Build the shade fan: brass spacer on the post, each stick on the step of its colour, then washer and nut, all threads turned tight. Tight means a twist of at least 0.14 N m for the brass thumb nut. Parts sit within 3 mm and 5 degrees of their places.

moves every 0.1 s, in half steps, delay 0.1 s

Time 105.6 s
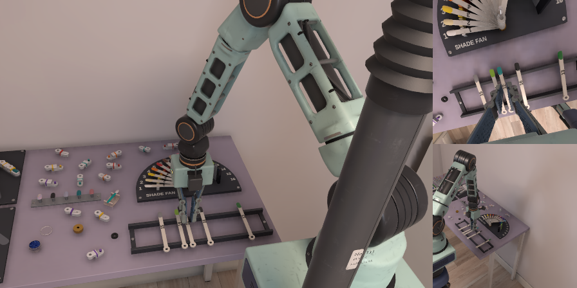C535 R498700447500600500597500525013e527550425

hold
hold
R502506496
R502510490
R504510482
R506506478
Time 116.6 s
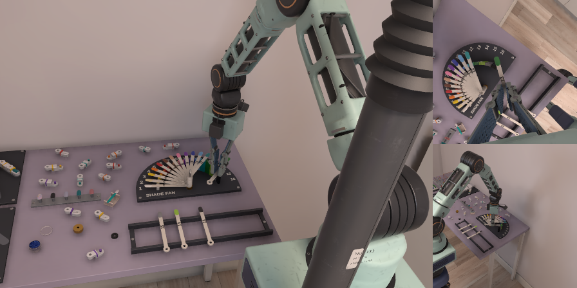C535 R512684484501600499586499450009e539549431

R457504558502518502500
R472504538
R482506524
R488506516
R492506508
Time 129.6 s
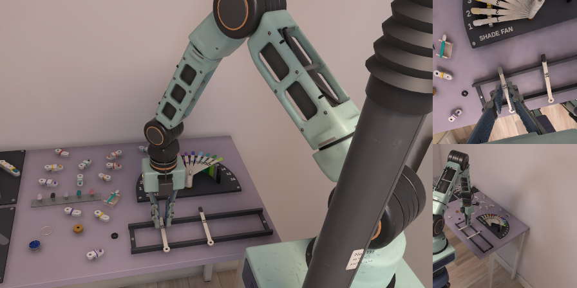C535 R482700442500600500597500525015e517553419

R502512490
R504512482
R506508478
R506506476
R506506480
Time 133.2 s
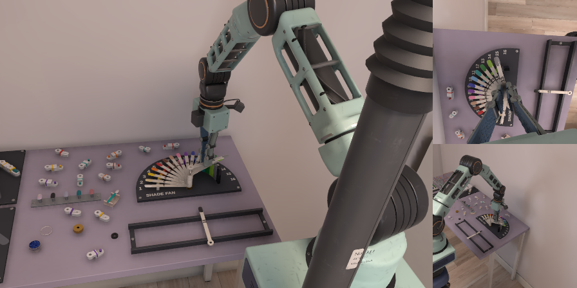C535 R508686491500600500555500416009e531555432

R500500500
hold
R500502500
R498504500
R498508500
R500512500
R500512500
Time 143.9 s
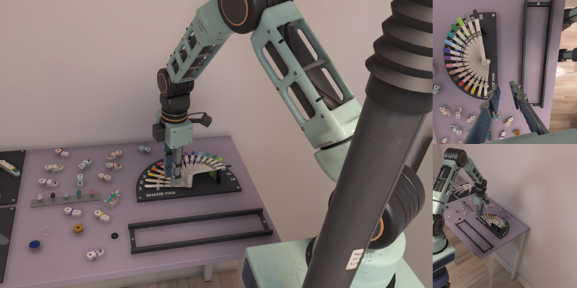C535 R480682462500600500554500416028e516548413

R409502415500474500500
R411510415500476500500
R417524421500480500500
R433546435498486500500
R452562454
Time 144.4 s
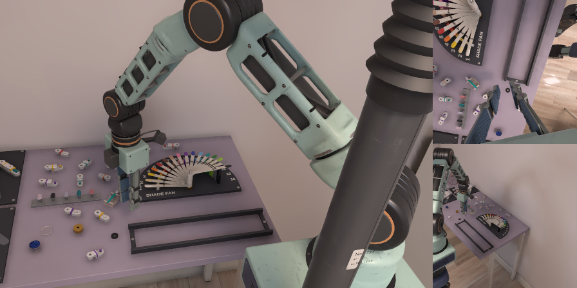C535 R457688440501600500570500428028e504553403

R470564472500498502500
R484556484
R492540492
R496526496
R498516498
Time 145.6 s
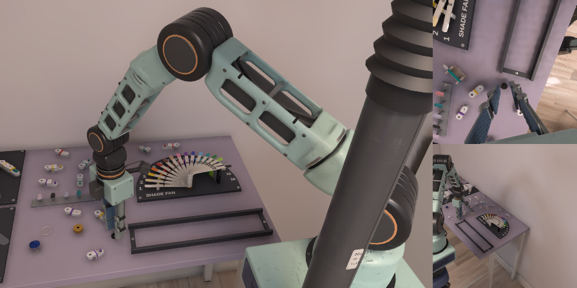C535 R452702435500600500570500429028e497564403

R496514500
R496516500
R498512500
R500510500
R500508500
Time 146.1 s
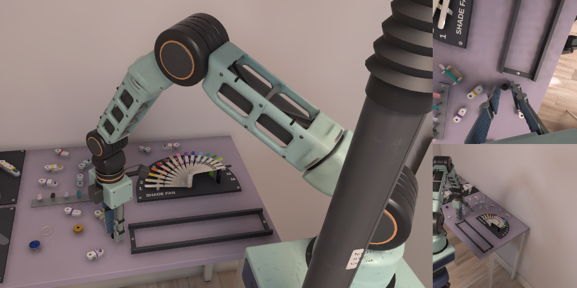C535 R452706435500600500570500429028e496567403

R500506500
hold
hold
R500502500500500500490
R500502500500500500490
R500504500500500500490
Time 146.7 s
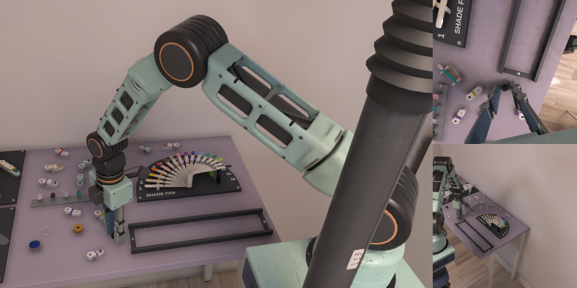C535 R452707435500600500571500429020e495567403

R500502500500500500490
hold
hold
R500502500500500500493
hold
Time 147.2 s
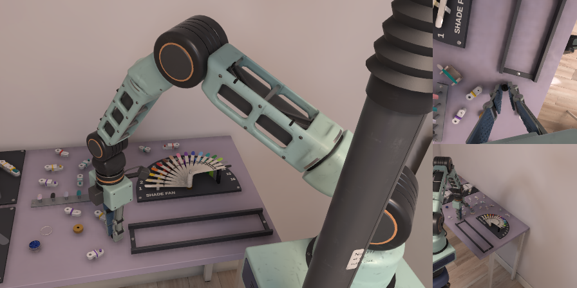C535 R452707435500600500571500429016e495567403

R500492500
R500474500
R502448502
R506424506500498500500
R516416516500494500500
R530424532498492498500
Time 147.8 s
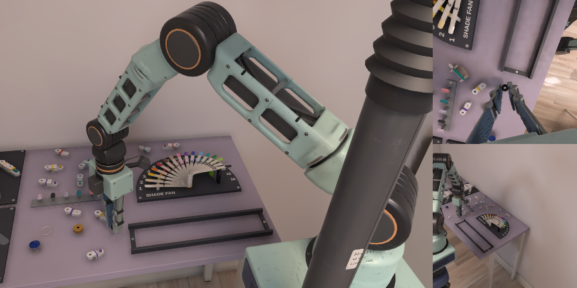C535 R453694436499600501571501430016e501556401

R544444550498490498500e546462528
R559470563500486500500
R569486577500484500500
R577494585500482500500
R581500589500482498500
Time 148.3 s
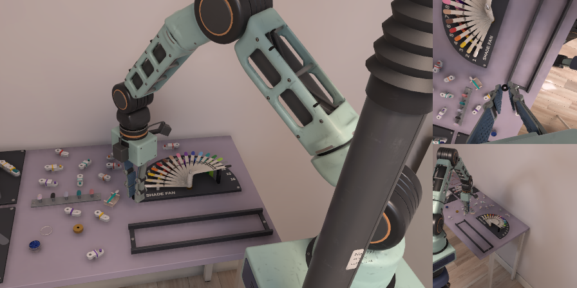C535 R468683453500600500579500439016e514549412

R583500589500484500500
R581500587500486500500
R579500583500488500500
R565502571502492500500
R548502554
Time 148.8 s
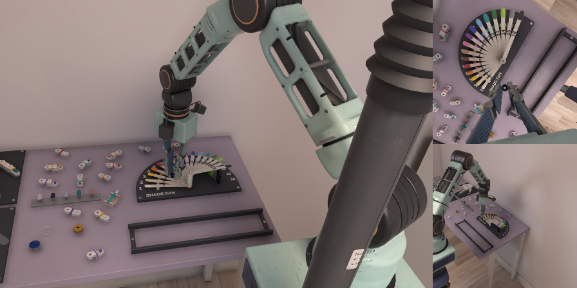C535 R490683476500600500587500451016e526551426

R532504536
R520508522500500498500
R512508514
R506506510
R504504504
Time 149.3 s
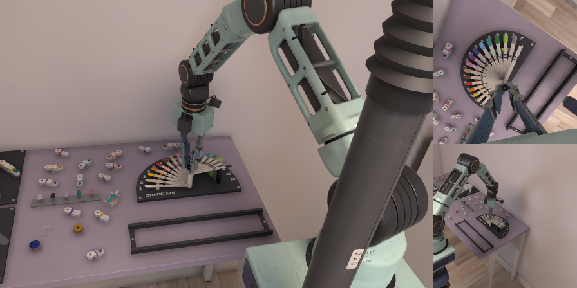C535 R497684484500600500587500451016e529554429

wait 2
R500500500
hold
R500502500
R500506500
R500510500
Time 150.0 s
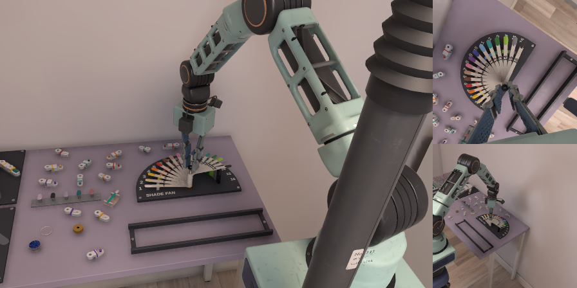C535 R497685484500600500587500451016e529554429

R500512500
R500510500
hold
R500502500
hold
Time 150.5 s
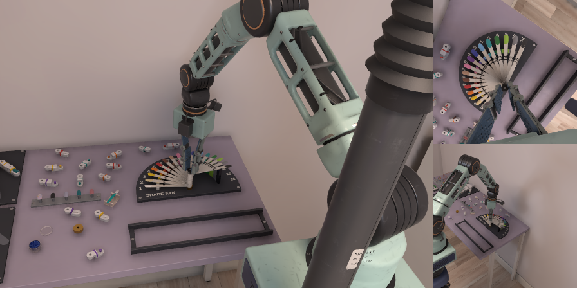C535 R497687484500600500587500451016e528555430

hold
R500508500
R500514500
R500510500
hold
hold
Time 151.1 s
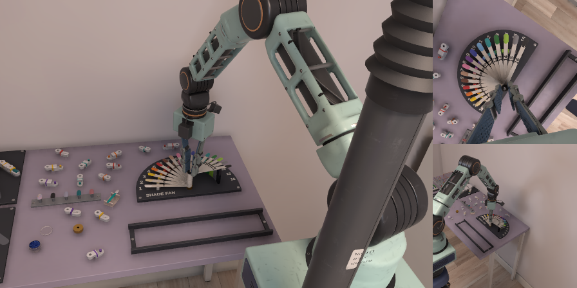C535 R497689484500600500587500451016e528557431

R500500500500500500518
hold
hold
hold
R500496500
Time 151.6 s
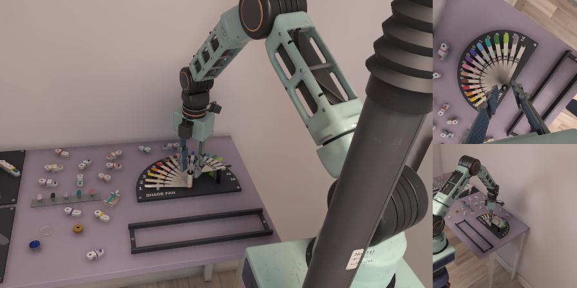C535 R497689484500600500587500451035e528557431

R496476498
R488458492500498500500
R464464474500488500500
R438484457500474500500
R424496449500452500500
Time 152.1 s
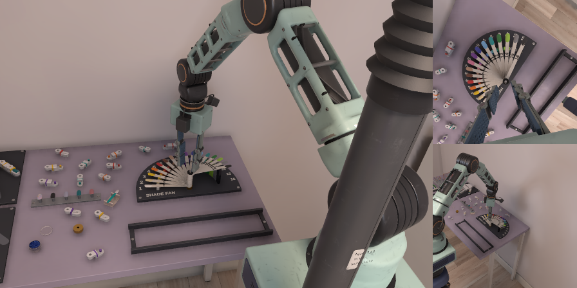C535 R492683480500600500590500457034e526552426

R426500449500432500500
R436500455500424500500
R442500461500422500500
R446500464500422500500
R450500466498422500500
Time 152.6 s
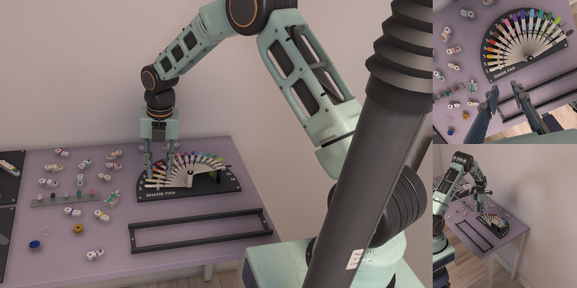C535 R473682468500600501598499522035e521554424

R452500466498422500500e498514510
R454502468500422502500
R454500468500422502500
R454500468500424500500
R452500468500424500500
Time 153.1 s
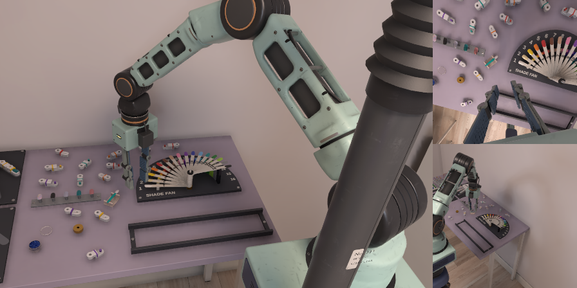C535 R460682459500600500557500582034e519558425

R452500466500422500500
R450500464498420500500
R448502464498422500500
R442504461500422502500
R436510457500424502500
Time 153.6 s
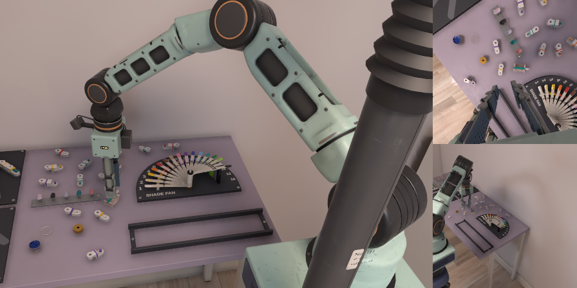C535 R446683450501600500486500599034e514564425

R432526453500434500500
R432546453500446500500
R448558464500470502500
R470558478
R486546490
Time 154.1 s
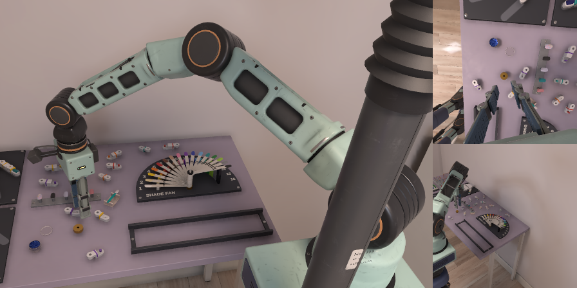C535 R430693438501600500442501582034e503579422

R492532496
R496520500
R500512500
R500504500
hold
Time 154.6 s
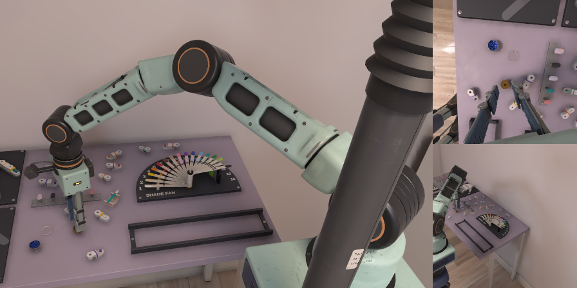C535 R428700437500600500443500582034e501583422

R500500500
hold
R500502500
R498508502
R498514502
R498524500
R500530500
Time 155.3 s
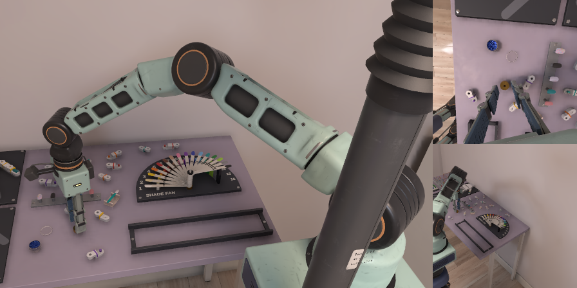C535 R428701438500600500443500582034e501584422

R500524500
R500514500
hold
hold
hold
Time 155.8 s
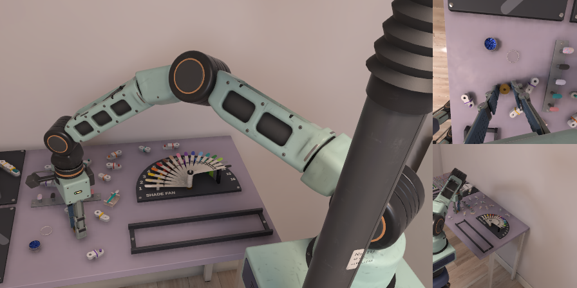C535 R428706438500600500443500582035e500588421

hold
R500502500500500500490
R500502500500500500490
R500504500500500500490
R500502500500500500492
hold
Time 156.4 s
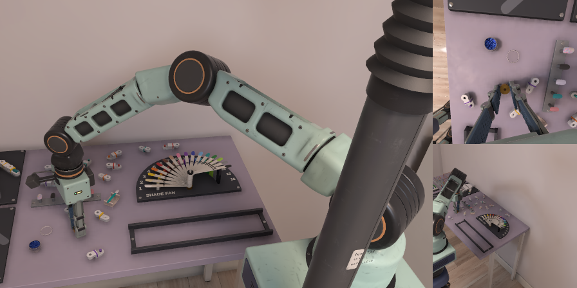C535 R428706438500600500443500582024e500588421

R500502500500500500492
hold
hold
R500490500
R500468500
R504436504500492500500
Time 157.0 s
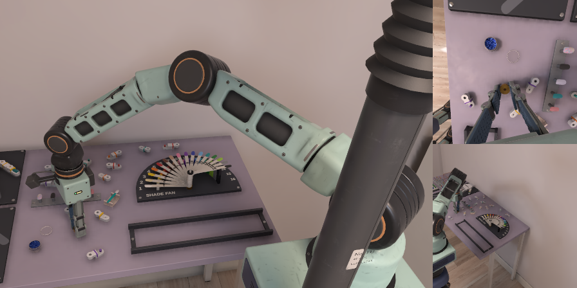C535 R428705437500600500443500582023e500585421

R514408510500476500500
R534406524500462500500e548434526
R558426539498452498500
R580458555498440498500
R599480567498426498500
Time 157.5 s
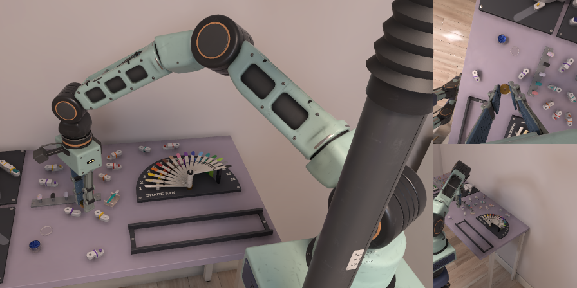C535 R438684444500600500420499560023e514569429

R607494571500418500500
R611500575500412500500
R611500575500410498500
R611500575500412498500
R609500575500422500500
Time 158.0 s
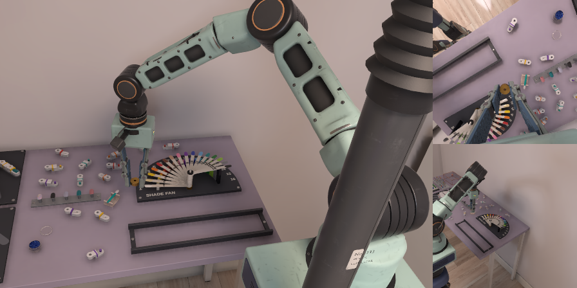C535 R467683464500600500401500484023e540565442

R609500573500432500500e598510531
R597500565500444498500
R576504551500462498500
R552506538500480500500
R534506524
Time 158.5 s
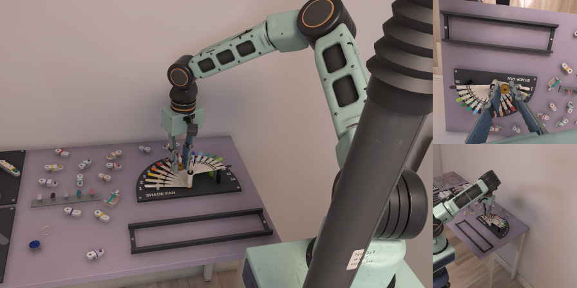C535 R493683481500600500421500438023e561568448

R520506514
R510508508
R506506504
hold
hold
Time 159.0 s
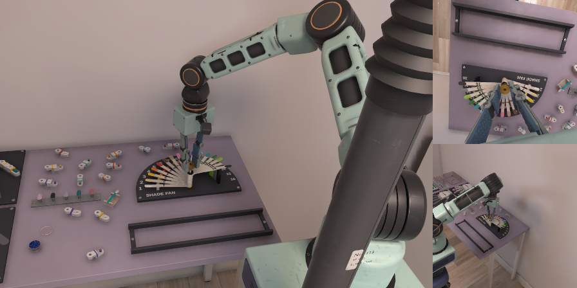C535 R497685484500600500422500437023e562568448

hold
R500502500
R500506500
R498512500
R498514500
R500510500
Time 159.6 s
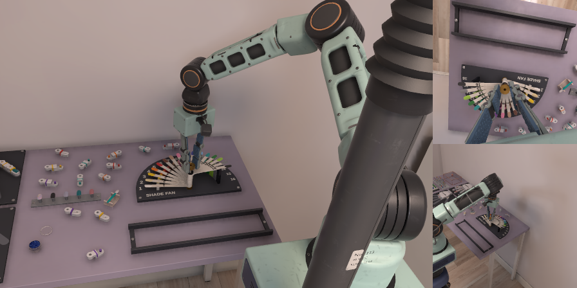C535 R497687484500600500422500437023e562569449

hold
hold
hold
hold
R500500498500548500500
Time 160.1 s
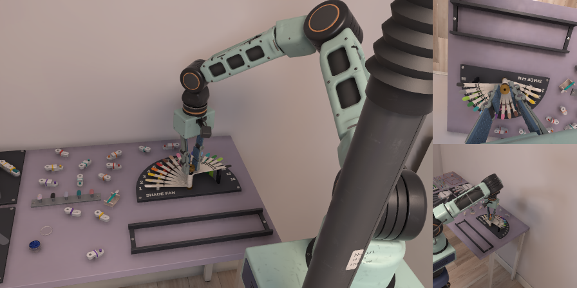C535 R497687484500600500422500437023e562570449

R500500498500598500500
R500500498500616500500
R500500500500616500500
R500500500500618500500e474482488
R500500500500616500500
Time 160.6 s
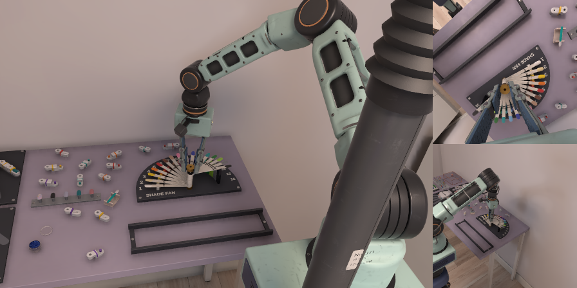C535 R497687484500600501406500533023e555564445

R500500500498616500500
R500500500498618500500
R500500500500618498500
R500500500500618498500
R500500500500616498500
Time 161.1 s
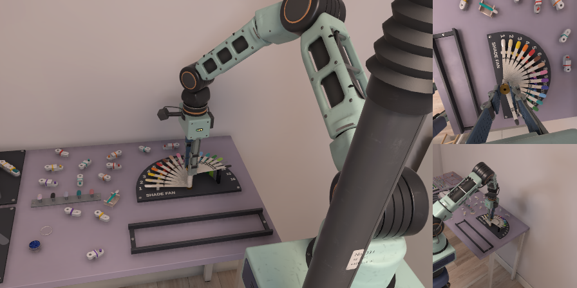C535 R497687484500600500487500599023e546559440

R500500500500616498500
R500500500500616498500
R500500500500616500500
R500500500500618500500
R500500498500618500500
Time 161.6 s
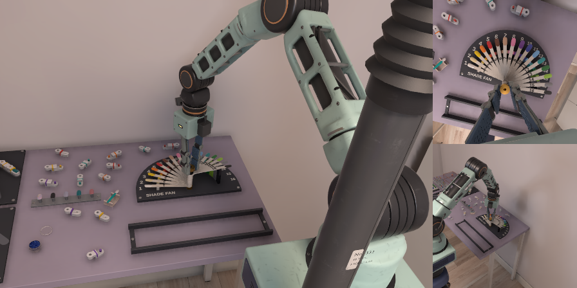C535 R497687484500600500583500556023e536556435

R500500498500618500500
R500500500500616500500
R500500500500616500500
R500500500500610500500
R500500500500584500500
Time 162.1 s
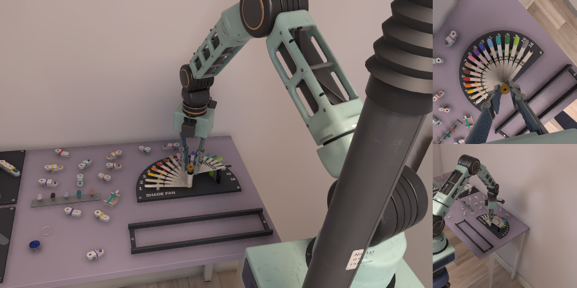C535 R497688484500600500588500452023e526556429

R500500500500554500500
R500500500500542500500
R500500500500538500500
R500500500500538500500
R500500500500544500500
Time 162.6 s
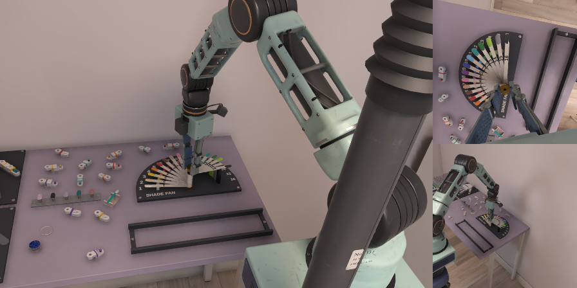C535 R497688484500600500559500419023e522556427

R500500500500570500500e486502490
R500500500500600500500
R500500500500614500500
R500500500500616500500
R500502500500616498500
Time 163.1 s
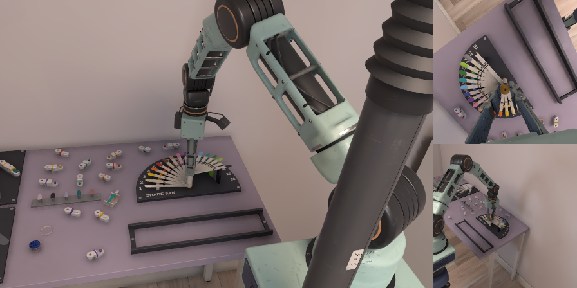C535 R497688484500600500473500404023e516558422

R500502500500616498500
R500502500500616500500
R500500500500610500500
R500500502500568498500
R500500502500524500500
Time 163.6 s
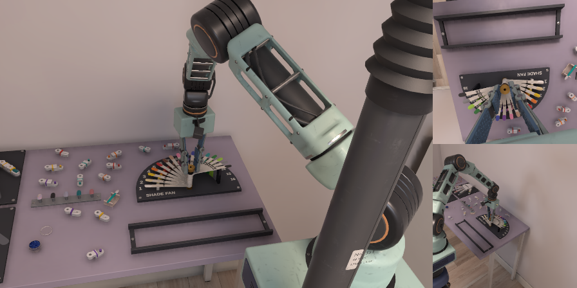C535 R497688484500600500407500463023e508561417

hold
hold
R500500502500500500510
R500500502500500500509
hold
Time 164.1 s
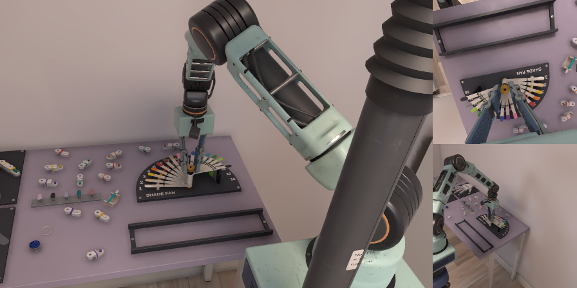C535 R497688484500600500405500468030e508562417

hold
R500502498500492500500
R500502498500450500500
R500500500500406500500
R500498500500386500500
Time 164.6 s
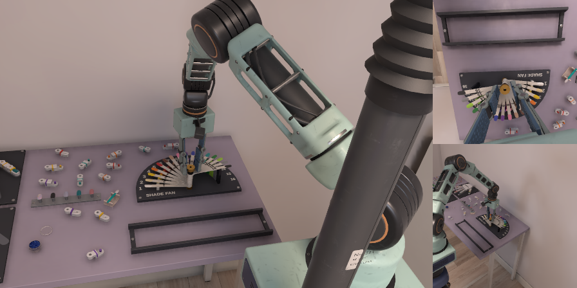C535 R497688484500600500423500436032e510560419

R500500500500382500500
R500500500500384500500
R502500500500384500500
R500500500500384502500
R500500500500382502500
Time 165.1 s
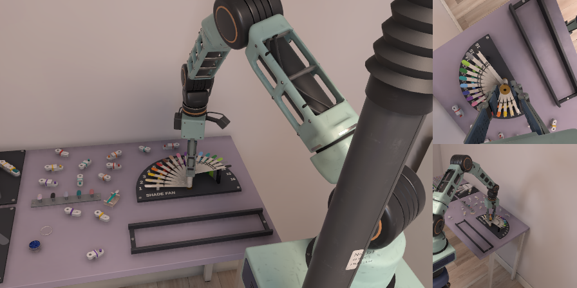C535 R497688484500600500522500403032e519557424

R500500500500382500500
R500500498500384500500
R500500498500384500500
R500500500500384500500
R500500500500384500500
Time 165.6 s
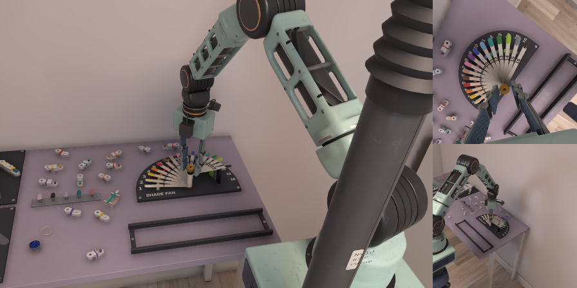C535 R497688484500600501597500476032e528555430

R500500500498382500500e542504528
R500500500498382500500
R500500500500384500500
R500500500500386500500
R500500500500384500500
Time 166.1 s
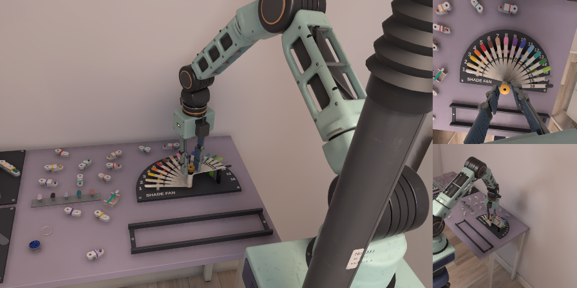C535 R497688484500600500565500576032e538557436

R500500500500382500500
R500500498500384500500
R500500500500384500500
R500502500498384500500
R500502500498384500500
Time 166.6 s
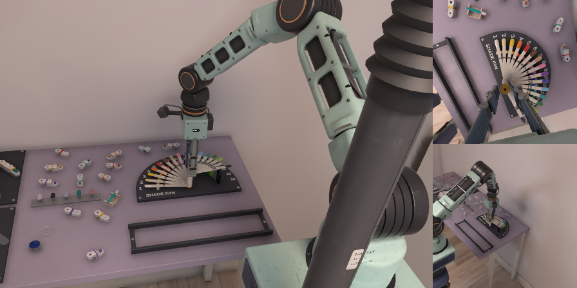C535 R497688484501600500460500592032e548560442

R500500500500384502500
R500500500500384502500
R500500500500382500500
R498500500500384500500
R500500500500384500500e534526516
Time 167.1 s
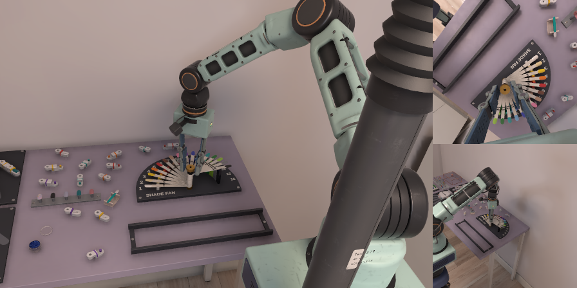C535 R497688484500600500400500506032e556565446

R500500500500384500500
R500500500500390502500
R500500500500432502500
R500502498500478500500
hold
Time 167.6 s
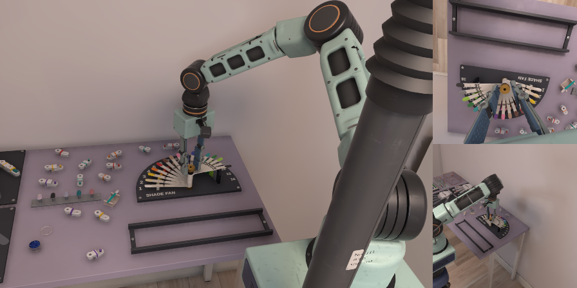C535 R497688484500600500423500437032e562570449

R500500500
R502498500500500500485
hold
R500500500
hold
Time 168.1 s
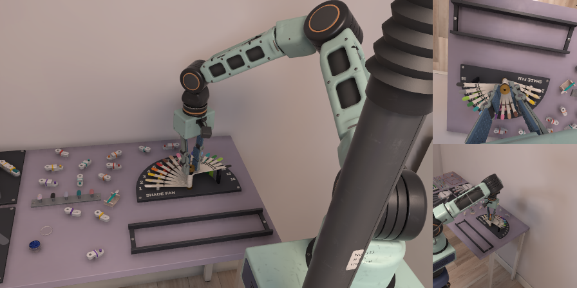C535 R497688484500600500423500437023e562570449

hold
R498502500500500500493
R498502500500508500504
R498502500500550500500
R498502500500594500500
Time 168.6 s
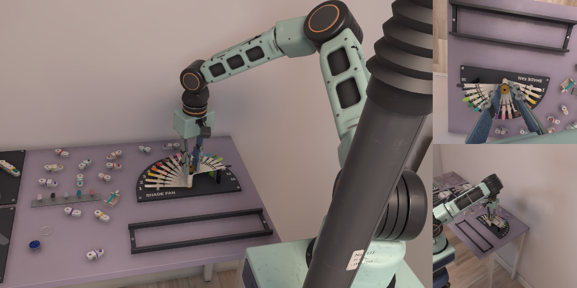C535 R497688484500600500413500450023e561569448

R498502500500612500500
R500502500500616500500
R500502500500618500500e474482488
R500502500500618498500
R500502500500616498500
